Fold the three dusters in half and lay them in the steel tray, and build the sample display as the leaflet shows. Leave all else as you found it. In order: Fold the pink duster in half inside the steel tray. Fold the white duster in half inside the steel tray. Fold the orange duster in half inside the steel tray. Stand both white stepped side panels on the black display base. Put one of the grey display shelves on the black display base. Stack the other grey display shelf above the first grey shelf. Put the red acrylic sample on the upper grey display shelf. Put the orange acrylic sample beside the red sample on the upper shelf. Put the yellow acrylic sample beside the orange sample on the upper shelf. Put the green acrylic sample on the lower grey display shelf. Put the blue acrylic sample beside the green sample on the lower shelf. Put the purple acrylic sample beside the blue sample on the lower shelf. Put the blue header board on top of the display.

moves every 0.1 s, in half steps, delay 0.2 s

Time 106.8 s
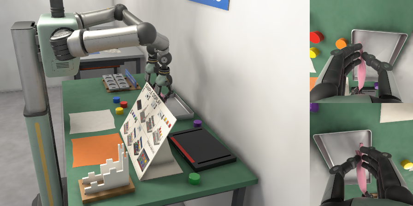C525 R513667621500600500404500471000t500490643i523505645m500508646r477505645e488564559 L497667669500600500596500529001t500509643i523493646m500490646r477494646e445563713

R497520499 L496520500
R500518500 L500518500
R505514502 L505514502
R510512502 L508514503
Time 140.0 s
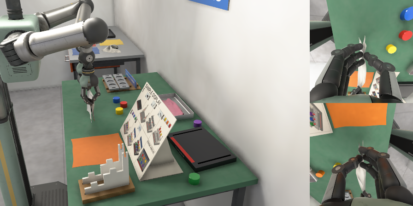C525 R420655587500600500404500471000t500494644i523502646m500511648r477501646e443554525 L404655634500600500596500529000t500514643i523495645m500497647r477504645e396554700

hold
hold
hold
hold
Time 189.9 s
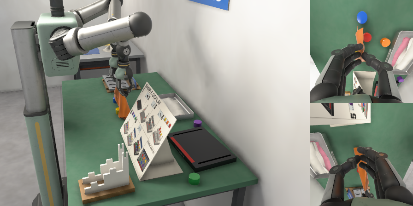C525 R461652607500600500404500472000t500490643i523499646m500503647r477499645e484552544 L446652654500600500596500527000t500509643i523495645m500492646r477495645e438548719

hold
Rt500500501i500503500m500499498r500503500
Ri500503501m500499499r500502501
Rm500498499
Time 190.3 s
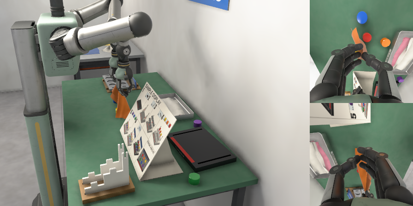C525 R461652607500600500404500472000t500490643i523500645m500504647r477500645e484552544 L446652654500600500596500527000t500509643i523495645m500492646r477495645e438548719

hold
Rt500503499i500499500m500496499r500499500
Rt500503498r500499499
Rt500501499i500499500m500498499r500500499
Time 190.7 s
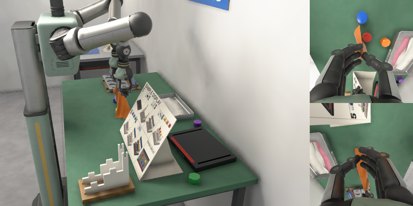C525 R461652607500600500404500472000t500489644i523502646m500505647r477502646e484552544 L446652654500600500596500527000t500509643i523495645m500492646r477495645e438548719

Rt500499500i500501500r500501500
hold
hold
Rt500502499i500499500m500497499r500499500
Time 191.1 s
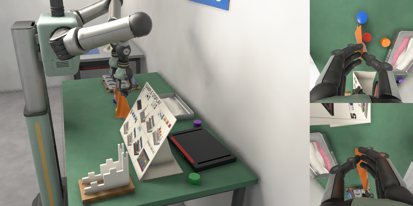C525 R461652607500600500404500472000t500489644i523501646m500504647r477502645e484552544 L446652654500600500596500527000t500509643i523495645m500492646r477495645e438548719

Rt500504499m500496499
hold
Rt500500501i500501500m500498499r500501500
Rt500499500
Rm500498499
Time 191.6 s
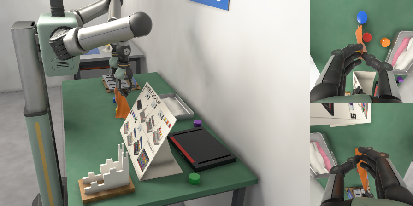C525 R461652607500600500404500472000t500490644i523501646m500504647r477501646e484552544 L446652654500600500596500527000t500509643i523495645m500492646r477495645e438548719

hold
Rt500502499i500499500r500499500
Rt500504498m500497498
Ri500498500
Rt500501500i500500501m500498499
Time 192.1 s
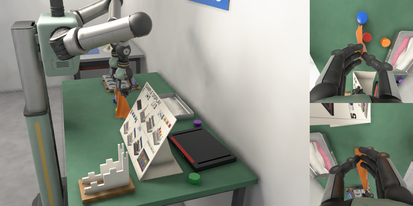C525 R461652607500600500404500472000t500489644i523502646m500504647r477502646e484552544 L446652654500600500596500527000t500509643i523495645m500492646r477495645e438548719

Rt500500501i500501500r500501500
Ri500501500
hold
Rt500501499
Rt500503498i500499499m500497498r500499499
Rt500500499i500503500m500501499r500503500 L498494501
Rt500490501i500515502m500513501r500515502 L499488498
R499500498t500483501i500521501m500519500r500517501 L501478497
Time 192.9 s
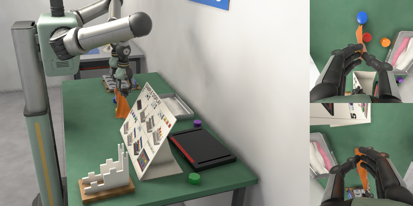C525 R461652607500600500404500472000t500489644i523502646m500504647r477502645e484552544 L446652654500600500596500527000t500509643i523495645m500492646r477495645e438548719

Rt500483501i500517500m500515500r500521501 L501468497
R500498496i500515500m500514500r500515500 L501460497
R500498496m500509500r500510500 L502454495
R500498496r500505500 L502450495
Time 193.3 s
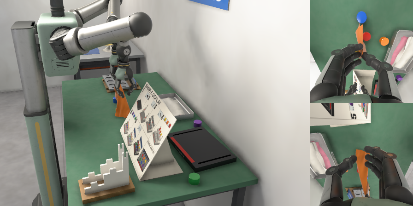C525 R462652607500600500404500472024t500477645i523518646m500519646r477517646e484552544 L446648653500600500596500527000t500509643i523495645m500492646r477495645e437545719

R500498496t500498500 L502450495
R500498496 L505450496500498500500
L505450496e480468500
R498500496500498500500 L502454495
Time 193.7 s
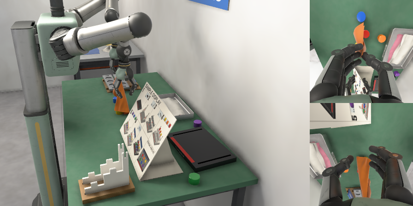C525 R462652606500600500404500472038t500471645i523527647m500527647r477527647e484552542 L447638652500600500596500527000t500509643i523495645m500492646r477495645e433539720

R500500496 L500462496
L501470497
L500482500
L500490500
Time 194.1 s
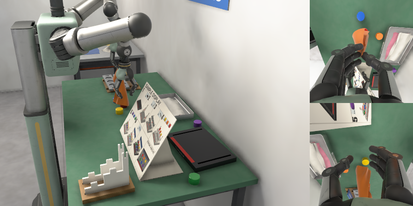C525 R463652605500600500404500471039t500470645i523527647m500528647r477528647e483552541 L448628652500600500596500528000t500509643i523495645m500492646r477495645e429533719

hold
R497498499 L497498499
hold
hold
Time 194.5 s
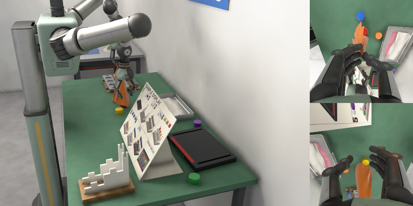C525 R463652605500600500404500472039t500470645i523527647m500528647r477528647e483552541 L449626651500600500596500528000t500509643i523495645m500492646r477495645e429532719

B497499500
B488497500
B475493500
B461489501
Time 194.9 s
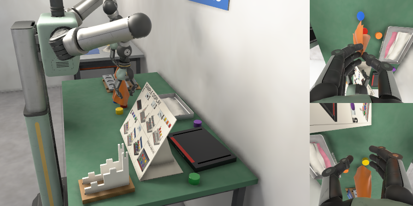C525 R463652604500600500404500472039t500470645i523527647m500528647r477528647e483552541 L449626651500600500596500528000t500509643i523495645m500492646r477495645e428532719

B450486501
B443485501
B441484500
B444485500
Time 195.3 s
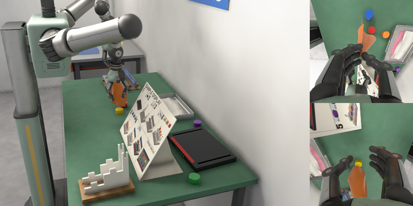C525 R449652597500600500404500471039t500470645i523527647m500528647r477528647e470552533 L436626644500600500596500529000t500509643i523495645m500492646r477495645e415531711

B451487501
B460489501
B471492500
B486496500
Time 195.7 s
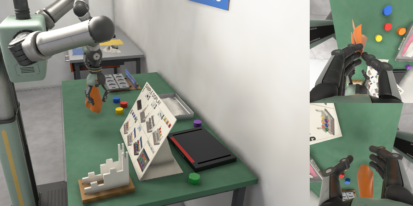C525 R427652583500600500404500471039t500470645i523527647m500528647r477528647e449552520 L413626630500600500596500529000t500509643i523495645m500492646r477495645e394532698

hold
hold
hold
hold
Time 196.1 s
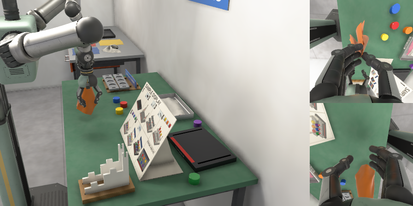C525 R420652579500600500404500471039t500470645i523527647m500528647r477528647e442552516 L406626625500600500596500529000t500509643i523495645m500492646r477495645e387532694

hold
hold
hold
hold
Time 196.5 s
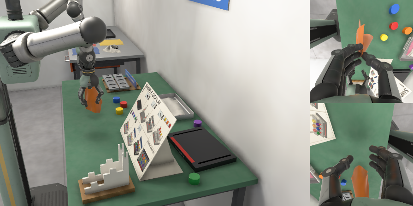C525 R421652580500600500404500471039t500470645i523527647m500528647r477528647e442552516 L407626626500600500596500529000t500509643i523495645m500492646r477495645e387532694

hold
hold
hold
hold
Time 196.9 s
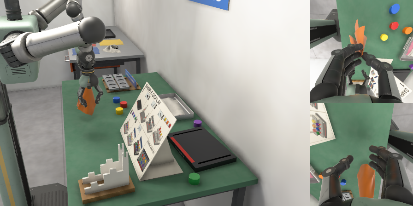C525 R421652579500600500404500471039t500470645i523527647m500528647r477528647e442552516 L407626626500600500596500529000t500509643i523495645m500492646r477495645e387532694

hold
hold
hold
hold
